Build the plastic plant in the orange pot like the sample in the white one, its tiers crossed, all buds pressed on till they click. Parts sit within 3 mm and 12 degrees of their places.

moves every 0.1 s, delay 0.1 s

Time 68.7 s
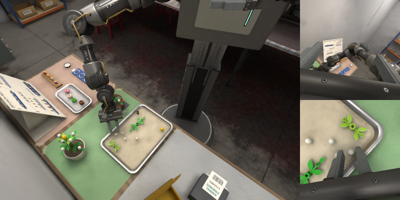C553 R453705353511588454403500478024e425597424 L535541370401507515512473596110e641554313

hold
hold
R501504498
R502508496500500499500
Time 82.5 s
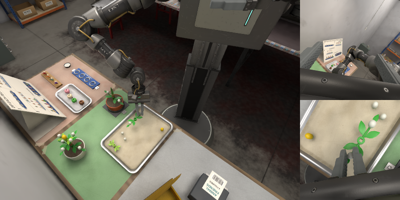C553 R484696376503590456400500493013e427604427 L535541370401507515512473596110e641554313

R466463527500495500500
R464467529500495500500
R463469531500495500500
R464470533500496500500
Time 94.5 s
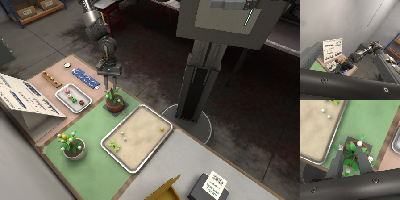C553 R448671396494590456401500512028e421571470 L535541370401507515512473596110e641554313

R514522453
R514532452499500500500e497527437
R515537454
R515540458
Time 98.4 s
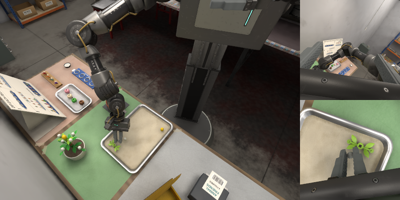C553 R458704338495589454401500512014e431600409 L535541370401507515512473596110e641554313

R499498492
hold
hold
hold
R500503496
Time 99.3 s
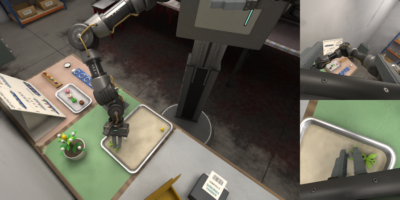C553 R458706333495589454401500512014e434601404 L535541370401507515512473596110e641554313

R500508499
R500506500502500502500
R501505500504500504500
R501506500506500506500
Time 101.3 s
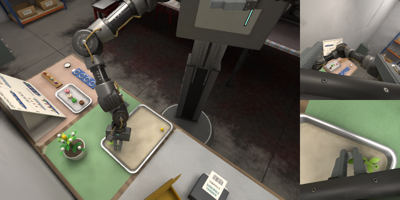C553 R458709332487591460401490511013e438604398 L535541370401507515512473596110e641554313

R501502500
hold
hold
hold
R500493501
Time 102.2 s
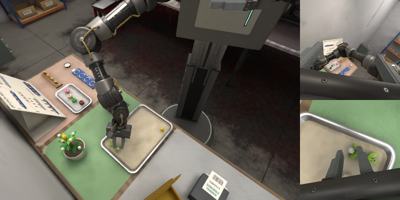C553 R460706335489590458401493512028e436602400 L535541370401507515512473596110e641554313

R515496532496500495500
R511499522497500496500
R508500514498500497500
R503500506
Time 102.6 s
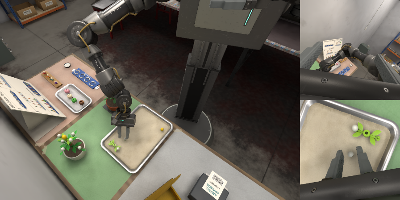C553 R465705346494588454401499512028e431601410 L535541370401507515513473596110e641554313

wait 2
R500500500
hold
R500502499
R500506496
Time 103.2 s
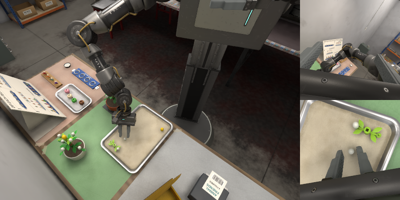C553 R466705347494588453401500512028e430601411 L535541370401507515512473596110e641554313

R500510495
R500514495
R500515497
R500512499
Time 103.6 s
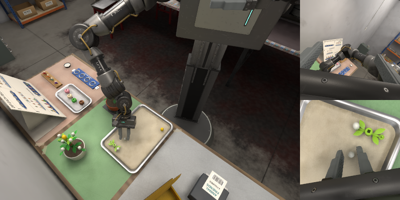C553 R465709345495588453401500512028e432604410 L535541370401507515512473596110e641554313

R500507500
hold
hold
hold
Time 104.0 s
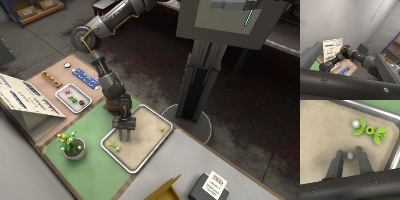C553 R465712345495588453401500512028e433606409 L535541370401507515512473596110e641554313

R500500500500500500472
hold
hold
hold
hold
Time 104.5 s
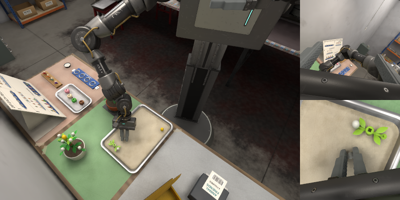C553 R465712345495588453401500512013e433606409 L535541370401507515512473596110e641554313

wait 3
R499493500
R496485500500499500500
R482481500500495500500
R468483499500491500500
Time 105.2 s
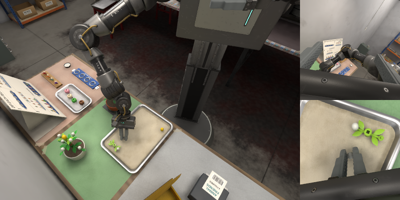C553 R464708345495588453401500511013e432604410 L535541370401507515512473596110e641554313

R460487499500489500500
R465492500500490500500
R474495500500493500500
R483497499500496500500e496491503
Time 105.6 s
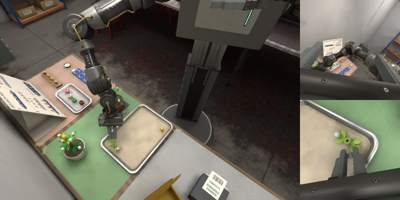C553 R450704345501588453400500497013e427597416 L535541370401507515512473596110e641554313

R492498499500498500500
hold
hold
hold
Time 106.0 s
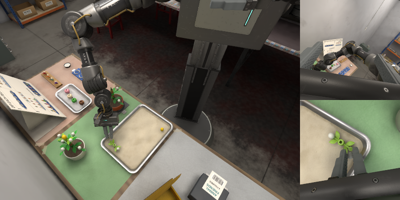C553 R447703345503588453400500495013e426595416 L535541370401507515512473596110e641554313

R501502495
R502505491
R502508490
R501511492
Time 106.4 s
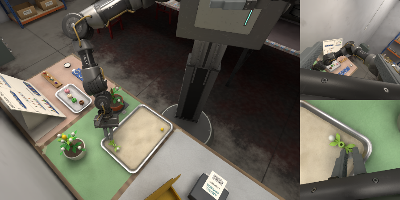C553 R447704343503588453400500495013e427596415 L535541370401507515512473596110e641554313

R501510496
R501509499
R499507501498500498500
R500508501496500496500
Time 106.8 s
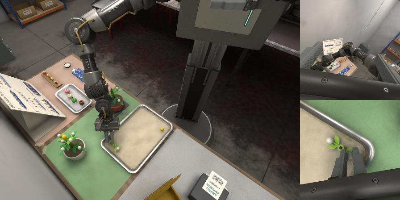C553 R448708341503588453400500495013e429599412 L535541370401507515512473596110e641554313

R499508501495500494500
R500508501496500494500
R499508503
R499511504501499499500
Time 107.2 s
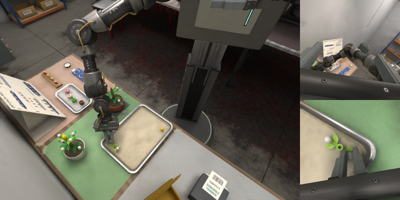C553 R448710341509585447400507494013e429602415 L535541370401507515512473596110e641554313

hold
hold
R499505502501500500500
R500500501500501501500
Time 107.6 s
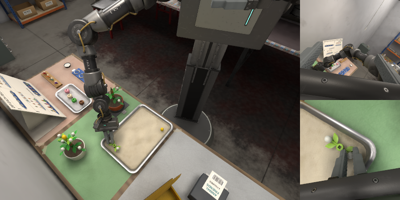C553 R448710341510584447400508494013e429602415 L536541371401507515512473596110e641554313

R500497501502501502500
R500494500504500504500
R500493499505500506500
R501493499505500506500
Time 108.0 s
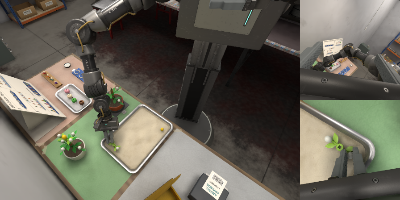C553 R447709341507586449400504494013e429601415 L535541370401507515512473596110e641554313

R501496500504500504500
hold
hold
hold
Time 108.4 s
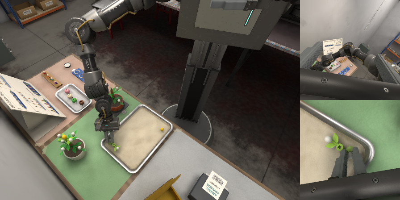C553 R448708341502588453400500495013e429599412 L535541370401507515512473596110e641554313

hold
hold
R501492500
R501483502
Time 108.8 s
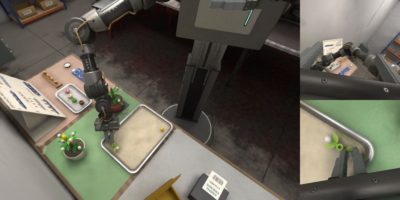C553 R448708341503588453400500495013e429599412 L535541370401507515512473596110e641554313

R499469507
R498459514500499500500
R497454525e481467532
R496457536500499500500e482468540
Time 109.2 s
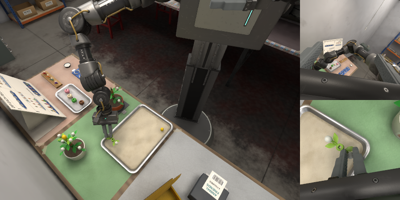C553 R447695345503588453400500494013e425592418 L535541370401507515512473596110e641554313

R496463546500498500500
R495468550
R495472553500498499500
R494474554
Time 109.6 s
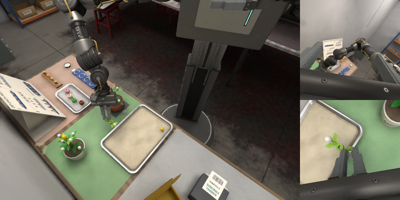C553 R446680362503588453400499492013e419581436 L535541370401507515513473596110e641554313

R494476555500498500500
R495478555500498500500
R495480555501498500500
R495482553
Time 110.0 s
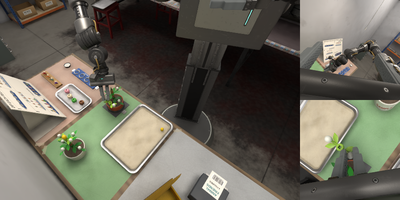C553 R444671384504588453401500490013e419573460 L535541370401507515513473596110e641554313

R496486545500498500500
R497489538e515487544
R498493526e512493531
R499496516
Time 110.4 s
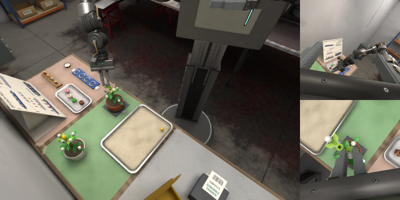C553 R442666401505588453401499488013e425566481 L535541370401507515513473596110e641554313

R500498507
hold
R500500500
hold
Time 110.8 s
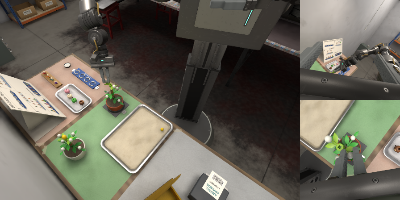C553 R442665404505588453401500488013e427565486 L535541370401507515512473596110e641554313

hold
R499504501500499500500
R499508500
R499511500
R500511500
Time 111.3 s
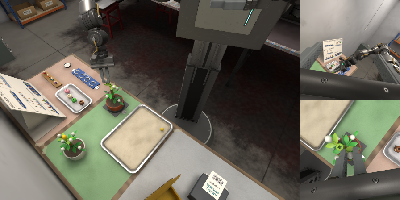C553 R442666404506588453401500487013e427566485 L535541370401507515512473596110e641554313

R500511500
R500510501
R501509500
R501508500
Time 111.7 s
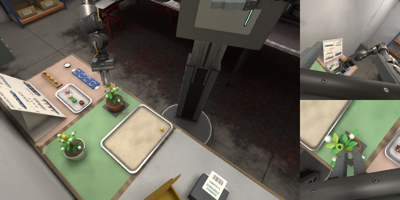C553 R442671404506588453401500487013e425567482 L535541370401507515512473596110e641554313

R500505500
hold
hold
hold
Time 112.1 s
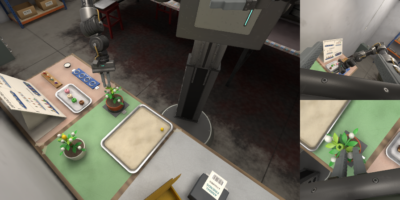C553 R442673404506588453401500487013e425568480 L535541370401507515512473596110e641554313

R500500500500500500510
R500500500500500499507
hold
hold
hold
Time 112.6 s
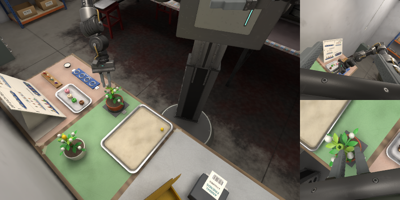C553 R442673404507588453401501487020e425567480 L535541370401507515512473596110e641554313

hold
R501493500
R502485499500500501511
R508475493501499501500
R517473485501498500500
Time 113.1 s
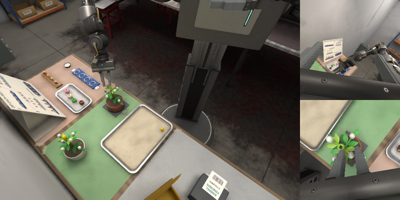C553 R442670404506588453401500487020e425567482 L535541370401507515512473596110e641554313

R529486474501497500500
R538504468501496500500
R543518466501496500500
R544524468500496500500
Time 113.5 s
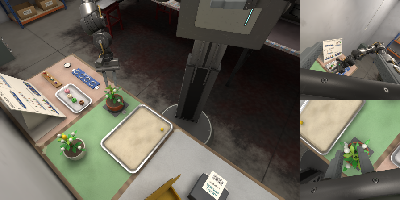C553 R452665396508589455401500483031e422569474 L535541371401507515512473596110e641554313

R545527472500497500500e492525431
R546527474500498500500e498529431
R546527475
R547529477501499500500
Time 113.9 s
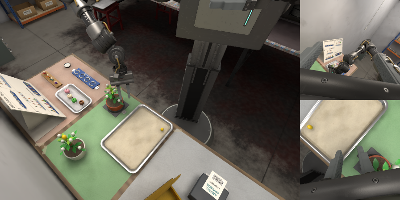C553 R469675383509589455402500479031e418579448 L535541370401507515512473596110e641554313

R546529477
R546529477501499500500
R546529478e526535444
R546529478500499500500e531534447
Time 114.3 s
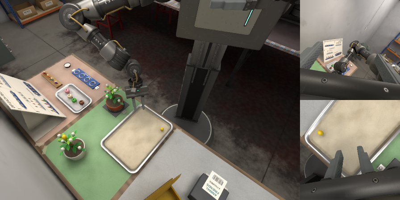C553 R488687374510590457402500478031e424594423 L535541370401507515512473596110e641554313

R545529479e535533452
R544528480
R538523482
R531518486
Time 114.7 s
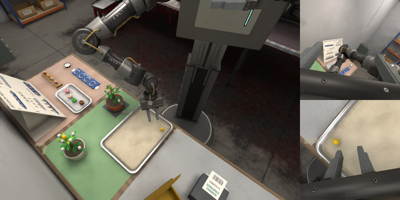C553 R505698365510590457403500477031e437607404 L535541370401507515512473596110e641554313

R521512491
R513508495501500500500
R506504497
hold
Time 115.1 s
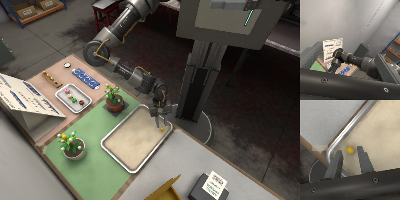C553 R515704361510590457403500477031e445613396 L535541370401507515512473596110e641554313

hold
hold
R500503498
R500507495
R501513495
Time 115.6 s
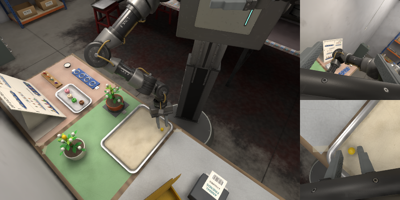C553 R515705360510590458403500477031e446614396 L535541370401507515512473596110e641554313

R500515496
R500514499499499501500
R500509499
R500505500500500500500
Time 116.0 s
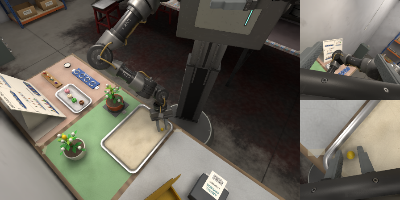C553 R515710358510590457403500477031e448616396 L535541370401507515512473596110e641554313

hold
hold
R500500500500500500469
hold
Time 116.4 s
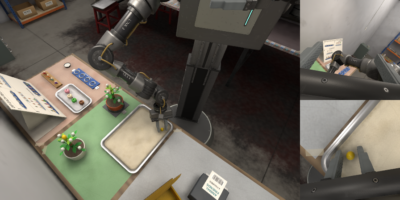C553 R515711358510590457403500477031e448617396 L535541370401507515512473596110e641554313

hold
hold
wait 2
R500491501
R499481501
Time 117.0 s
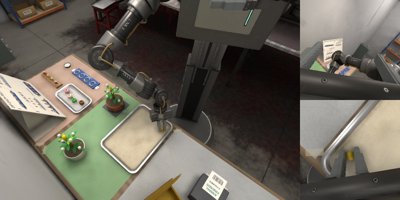C553 R515711358510590457403500477017e448617396 L535541370401507515512473596110e641554313

R493467503e486479498
R484457506e479470501
R472454511500501500500e470464512
R461457516e464462525
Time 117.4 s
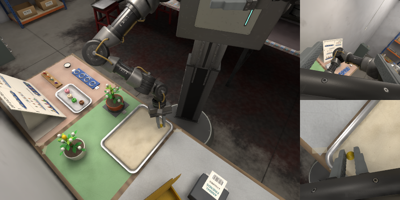C553 R513700359510590457403500477017e443610396 L535541370401507515512473596110e641554313

R453463520500501500500e461462539
R450468522500502500500
R448471522
R448473523500502500500
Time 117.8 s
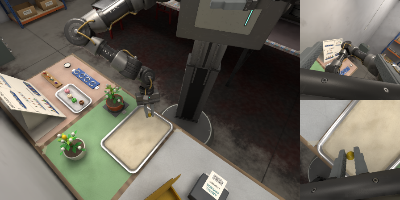C553 R496685367509590457402500479017e429596410 L535541370401507515513473596110e641554313

R448475524500502500500
R448476524500503500500
R448477526500503500500
R449477528500504500500
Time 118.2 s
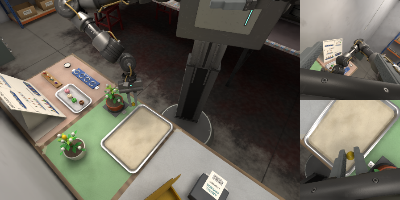C553 R475675376508590457402500482017e419583436 L535541370401507515513473596110e641554313

R452480533500505500500
R456483535500506500500
R464491534500506500500
R471497531501505501500
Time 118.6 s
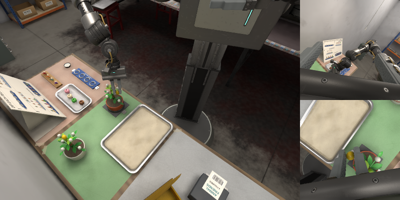C553 R456667389506590456401500488017e420572464 L535541370401507515513473596110e641554313

R481502522500504501500
R489503514
R495502507500501500500e503499511
Re502502505
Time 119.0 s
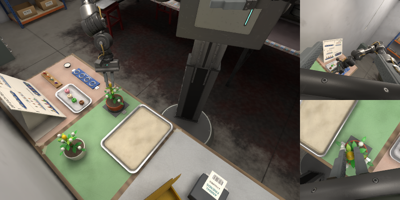C553 R448666399502590456400500493017e423568476 L535541370401507515512473596110e641554313

hold
hold
hold
R501505500500501500500
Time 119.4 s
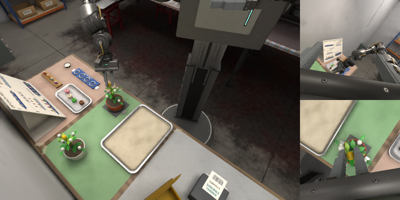C553 R447666399503590456400500494017e424568478 L535541370401507515512473596110e641554313

R501509500
R501510500
R500509499
R500508500501500499500
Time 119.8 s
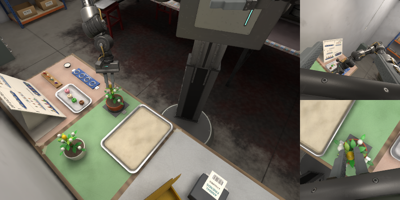C553 R448669399502590456400500494017e423569476 L535541370401507515512473596110e641554313

R500508501502500499500
R500506501
R500508502502500500500
hold
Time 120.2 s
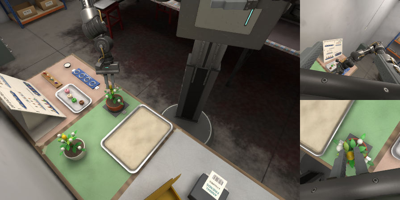C553 R448671399502590457400500495017e422569474 L536541370401507515512473596110e641554313

hold
R500504500500500499500
R500501499499500500500
R500498499
